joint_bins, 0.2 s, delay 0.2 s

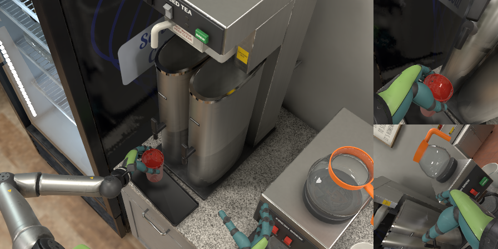R joints 69 33 -24 141 38 -98 142, 462 -102 1393, 57 82 0, 81 -57 -18, 96, tips 15 -12 123, 21 106 124, 4 106 125, -13 107 122, -28 104 102. L joints 24 71 -42 128 5 -64 142, 544 322 1014, 70 -40 -59, -52 -85 -5, 70, tips 15 -1 125, 21 -87 126, 4 -84 126, -12 -83 122, -28 -85 109. Camera 47 -262 2442, 41 35 -84, 67 -74 2

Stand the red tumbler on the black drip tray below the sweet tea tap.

128 128 128 128 128 128 128 255 128 128 128 128 128 128 128 128 128 128 128 128 128 128 128 126 127 127 123 125 133 129 146 128 128 128 128 128 128 128 128 128 128 128 128 128 128 128
